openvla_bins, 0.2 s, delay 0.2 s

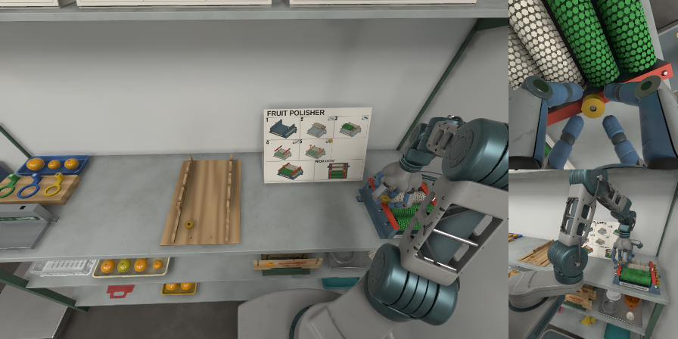R 457 97 763, 0 68 73, -93 27 -25, 43, tips 0 -31 157, 31 0 157, 0 31 157, -32 0 157. Base. Camera 719, 0 -68 -73

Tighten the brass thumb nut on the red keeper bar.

128 129 129 128 128 128 69 128 128 128 128 128 128 128 128 128 128 128 128 128 128 128
